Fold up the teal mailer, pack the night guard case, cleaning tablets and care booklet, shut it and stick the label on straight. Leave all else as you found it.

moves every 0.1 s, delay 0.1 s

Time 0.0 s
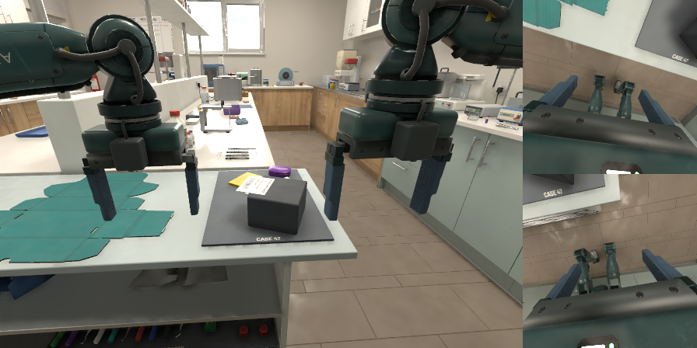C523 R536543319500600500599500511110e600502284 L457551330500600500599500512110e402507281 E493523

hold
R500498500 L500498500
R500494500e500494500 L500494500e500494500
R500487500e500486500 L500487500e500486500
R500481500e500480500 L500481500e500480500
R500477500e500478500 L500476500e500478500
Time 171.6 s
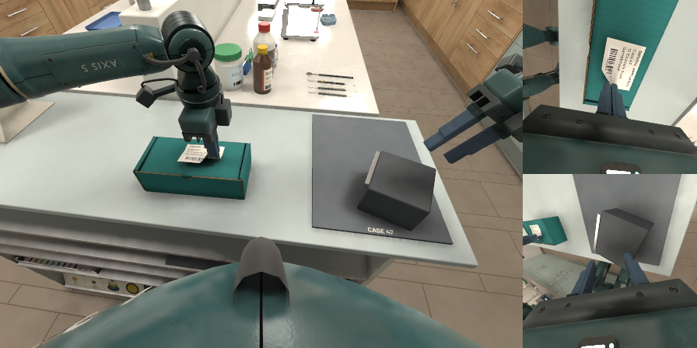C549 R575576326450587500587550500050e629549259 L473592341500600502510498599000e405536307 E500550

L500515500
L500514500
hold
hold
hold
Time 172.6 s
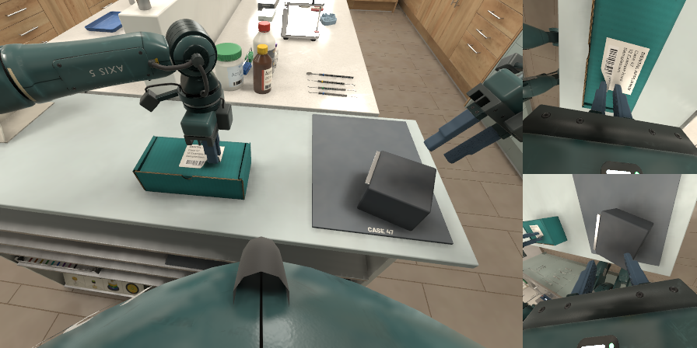C549 R575576325450587500587550500050e629549259 L473594341500600499510501599017e406538307 E500550

L500498500
L500492500
L500488501501500500500
L500498506503500500500
L500512511504500500500
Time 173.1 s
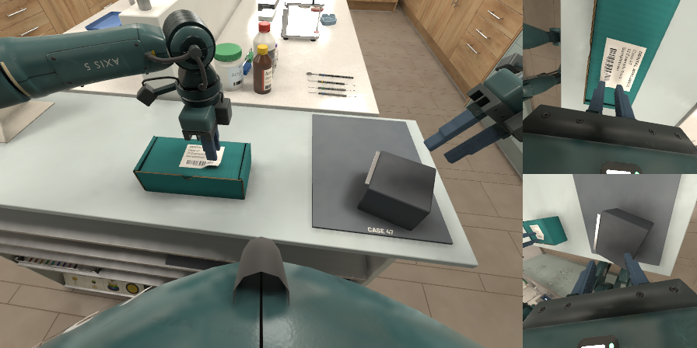C549 R575576326450587500587550500050e629549259 L473591341500600501510499599019e406536307 E500550

L500520509503500500500
L500518504501500500500
L500511500496500500500
L500505500492500500500
L500500500492500501500
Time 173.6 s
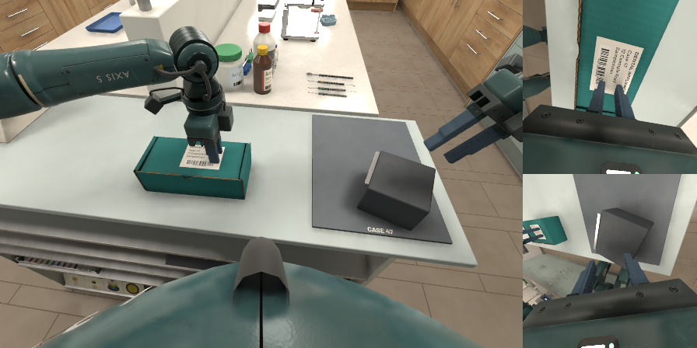C549 R575576326450587500587550500050e629549259 L473597344500600501510499599019e407539308 E500550

L498494500
L487493501
L476495502
L481505502
L493513501501500500500
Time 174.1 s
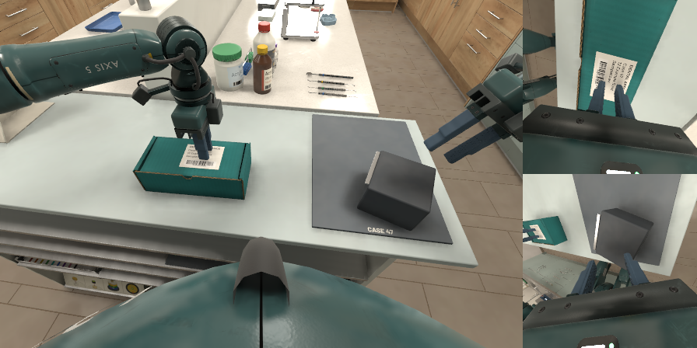C549 R575576326450587500587550500050e629549259 L466595344499600496510504599019e404539306 E500550

L500512500505500499500
L501506500508500499500
L500500500505500499500
L498494500
L487492502500500500500
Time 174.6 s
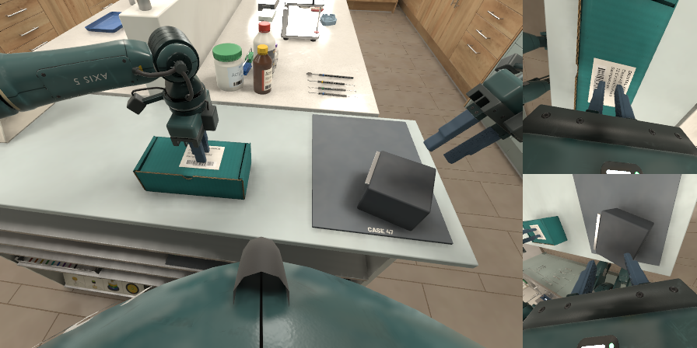C549 R575576325450587500587550500050e629549259 L466596344500600504510496599019e401539304 E500550

L477495503
L481505502
L493513501
L500511500495500501500
L501506500491500501500
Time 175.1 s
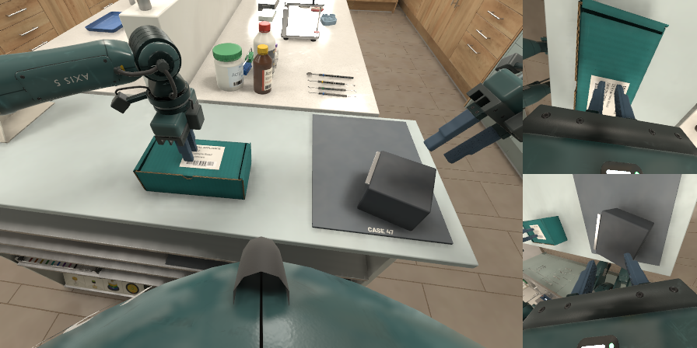C549 R575576326450587500587550500050e629549259 L459597345500600504510496599019e397540302 E500550

hold
hold
hold
L499489499
L498472498498500500532
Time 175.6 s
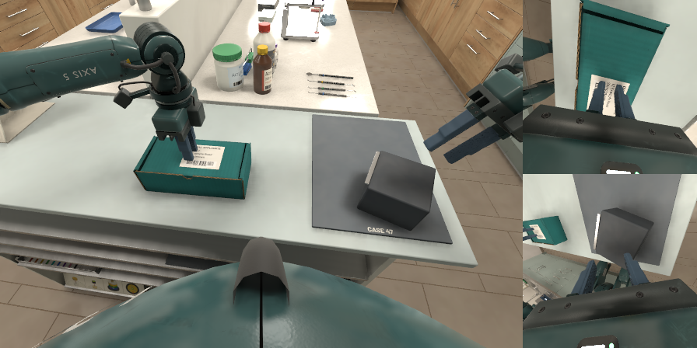C549 R575576326450587500587550500050e629549259 L459595345499600496510504599019e399539303 E500550

L495458496
L491457493
L486460491
L484465490
L489479493
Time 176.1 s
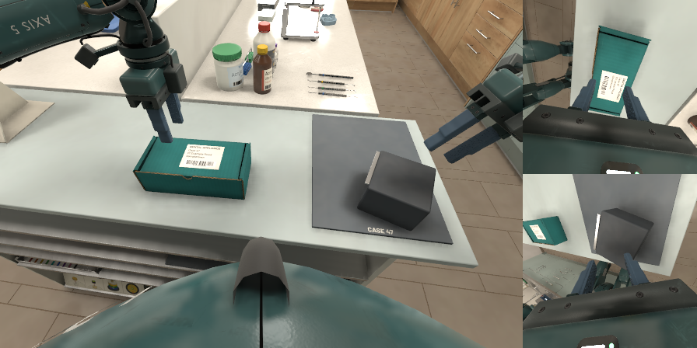C549 R575576326450587500587550500050e629549259 L454576342500600496510504599050e396532301 E500550

L496492497
L500500500
hold
hold
hold
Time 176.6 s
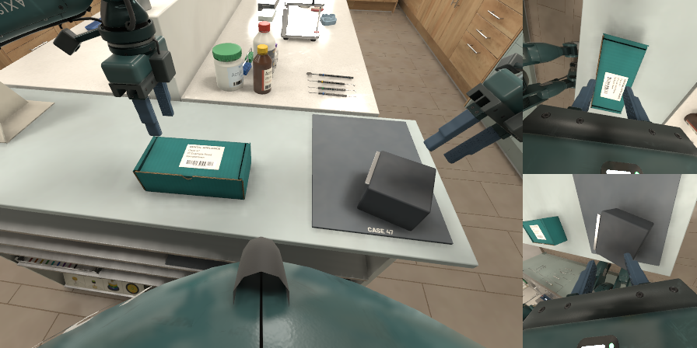C549 R575576326450587500587550500050e629549259 L452572341500600495510505599050e394530299 E500550

hold
hold
hold
hold
hold
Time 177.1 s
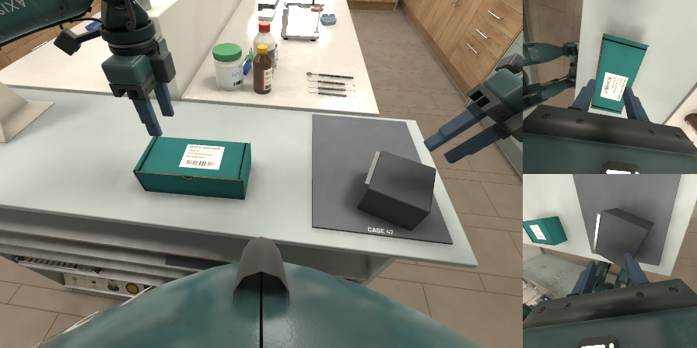C549 R575576326450587500587550500050e629549259 L452572341500600495510505599050e394530299 E500550

hold
hold
hold
hold
hold
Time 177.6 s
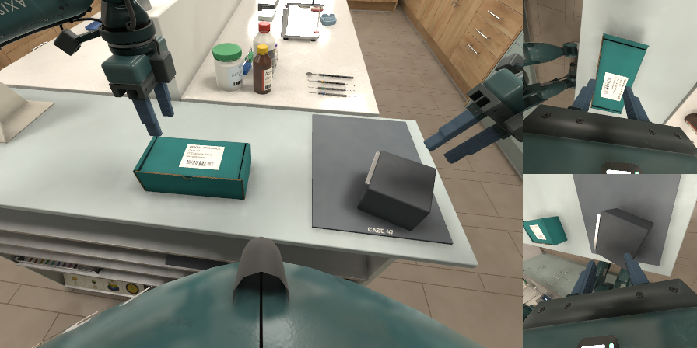C549 R575576326450587500587550500050e629549259 L452572341500600495510505599050e394530299 E500550

done
